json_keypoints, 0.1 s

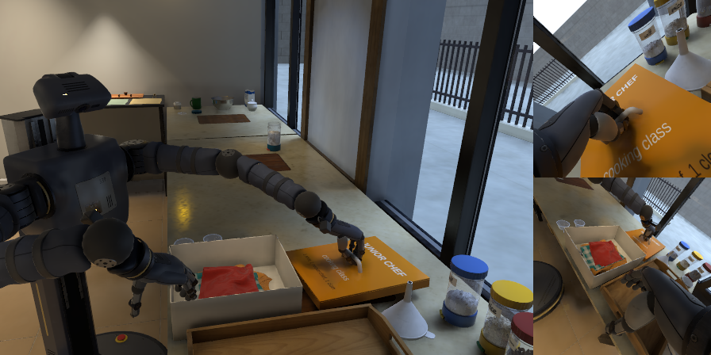R 552 -268 207, -20 7 -98, 34 94 -1, 83, tips 15 -2 125, 21 96 125, 4 96 125, -13 96 122, -28 96 107. L 816 249 70, 17 5 -98, -83 -53 -17, 0, tips 16 -46 122, 20 -54 125, 4 -48 124, -12 -54 120, -27 -55 109. Base. Camera 1010 -778 707, -39 85 -35, 91 42 1
{"right": {"points": [576.8, -276.4, 324.2, 534.9, -316.9, 207.2, 570.0, -219.7, 206.7], "thumb": [14.8, -2.5, 124.6], "index": [21.2, 95.9, 125.4], "middle": [3.9, 95.9, 125.5], "ring": [-12.9, 96.4, 121.8], "little": [-27.7, 95.7, 106.7]}, "left": {"points": [795.6, 243.7, 188.4, 807.4, 244.0, 68.5, 824.0, 254.7, 71.9], "thumb": [15.7, -45.7, 122.0], "index": [20.3, -54.4, 124.9], "middle": [4.4, -47.9, 124.0], "ring": [-12.4, -53.8, 120.3], "little": [-27.2, -54.6, 109.2]}, "base": [0.0, 0.0, 0.000]}

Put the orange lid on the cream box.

{"right": {"points": [576.5, -276.4, 324.3, 534.7, -316.8, 207.3, 569.7, -219.8, 206.8], "thumb": [14.9, -2.4, 124.7], "index": [21.2, 96.1, 125.3], "middle": [3.9, 96.3, 125.5], "ring": [-12.8, 96.6, 121.8], "little": [-28.0, 97.4, 106.4]}, "left": {"points": [795.4, 243.1, 196.2, 806.4, 244.6, 76.3, 823.2, 254.9, 79.6], "thumb": [17.1, -60.2, 115.6], "index": [20.3, -43.0, 120.7], "middle": [4.7, -44.5, 122.3], "ring": [-12.0, -54.1, 120.8], "little": [-27.5, -53.4, 108.8]}, "base": [0.0, 0.0, -0.001]}
